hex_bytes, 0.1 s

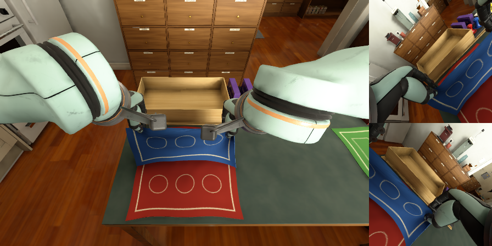R 95 288 228, 0 100 0, 0 0 100, 0, tips 10 37 102, 16 49 105, 2 50 105. L -93 271 226, 0 100 -1, 0 -1 -100, 0, tips 14 -38 102, 19 -47 105, 2 -44 103. Base. Head 0 28. Camera 402, 0 75 67, 100 0 0

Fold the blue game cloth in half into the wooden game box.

7FB7FE7FF800800800FFF8008008008008008008008008008048027FE800800800FFF8008008008008008008008008007F98227FF800800
